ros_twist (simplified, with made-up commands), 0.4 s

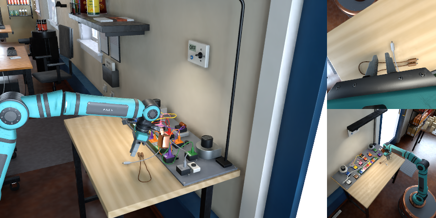R 682 -311 90, -29 21 -93, 59 81 0, 21. Camera -128 -1201 802, 70 61 -38, 66 -75 2

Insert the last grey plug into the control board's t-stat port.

twist: {linear: {x: 0.052, y: 0.070, z: -0.094}, angular: {x: 0.00, y: 0.01, z: -0.14}}
gripper: {position: 0.021}
